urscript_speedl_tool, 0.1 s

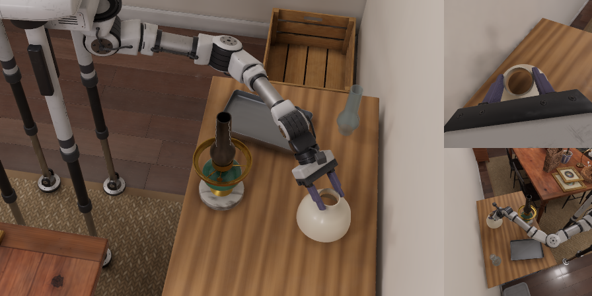R 319 1449 930, 47 64 -60, -79 -1 -62, 58. Camera 1595, 2 80 60, 100 -2 0

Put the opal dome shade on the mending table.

speedl(in_tool([-0.004, 0.000, 0.007, 0.00, 0.00, 0.00]), a=5)
rq_move(149)
